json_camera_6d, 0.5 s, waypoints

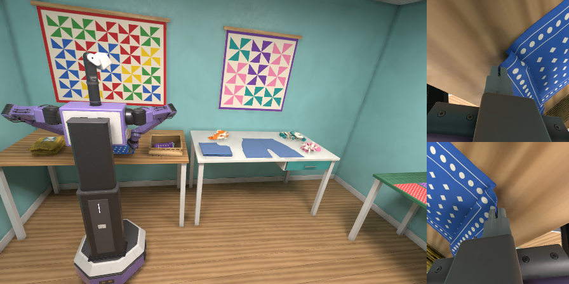R -712 82 1762, -44 70 56, 70 66 -27, 2. L -1042 79 1692, 16 70 70, 54 -65 53, 2. Base. Camera 881, 9 -91 -39
{"right": {"position": [-0.712, 0.082, 1.762], "rotation": [0.557, -0.280, 0.782, 0.704, 0.659, -0.265], "gripper": 0.002}, "left": {"position": [-1.042, 0.079, 1.692], "rotation": [-0.827, -0.296, 0.478, 0.540, -0.654, 0.530], "gripper": 0.002}, "base": [0.000, 0.000, 0.000]}

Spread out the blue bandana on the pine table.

{"right": {"position": [-0.703, 0.129, 1.720], "rotation": [0.551, -0.283, 0.785, 0.694, 0.678, -0.243], "gripper": 0.000}, "left": {"position": [-1.033, 0.126, 1.650], "rotation": [-0.827, -0.291, 0.480, 0.535, -0.668, 0.517], "gripper": 0.006}, "base": [0.000, 0.000, 0.000]}
